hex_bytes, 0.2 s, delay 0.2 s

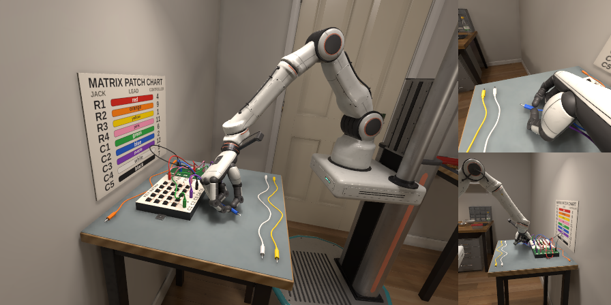R 40 392 545, 34 87 -37, -75 1 -66, 0, tips 24 53 154, 27 77 156, 9 65 88, -14 60 79, -32 60 72. Base. Camera 413, 3 34 94, 100 -9 0

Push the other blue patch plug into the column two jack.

800800800800800800FFF8007E881080381A8108008008007FB81080A800800800800800800
